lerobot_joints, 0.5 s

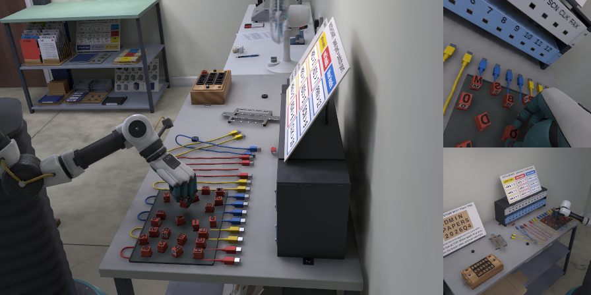R joints 18 11 90 -17 -82 48, 507 -378 884, 0 0 -100, 63 -77 0, 6, tips 15 31 124, 15 61 125, 7 44 70, -9 40 62, -21 40 56. Torso joints 402. Base. Camera 271 -1342 1570, 30 82 -48, 92 -38 -7
{"j1.pos": 17.8, "j2.pos": 10.8, "j3.pos": 89.6, "j4.pos": -17.2, "j5.pos": -82.1, "j6.pos": 48.4, "grip.pos": 7, "thumb_x.pos": 14.8, "thumb_y.pos": 31.0, "thumb_z.pos": 124.3, "index_x.pos": 15.5, "index_y.pos": 61.2, "index_z.pos": 125.0, "middle_x.pos": 6.8, "middle_y.pos": 43.5, "middle_z.pos": 69.6, "ring_x.pos": -9.5, "ring_y.pos": 39.8, "ring_z.pos": 62.0, "little_x.pos": -20.8, "little_y.pos": 39.5, "little_z.pos": 55.5, "t1.pos": 402.5, "forward.pos": 0.0, "left.pos": 0.0, "turn_left.pos": 0.0}

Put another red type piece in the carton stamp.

{"j1.pos": 13.6, "j2.pos": 27.8, "j3.pos": 108.6, "j4.pos": 11.7, "j5.pos": -87.2, "j6.pos": 29.5, "grip.pos": 0, "thumb_x.pos": 15.2, "thumb_y.pos": 39.3, "thumb_z.pos": 122.3, "index_x.pos": 16.5, "index_y.pos": 53.2, "index_z.pos": 123.0, "middle_x.pos": 6.9, "middle_y.pos": 43.5, "middle_z.pos": 64.8, "ring_x.pos": -9.4, "ring_y.pos": 40.7, "ring_z.pos": 57.2, "little_x.pos": -21.1, "little_y.pos": 40.6, "little_z.pos": 52.3, "t1.pos": 402.5, "forward.pos": -0.1, "left.pos": -0.1, "turn_left.pos": 0.0}
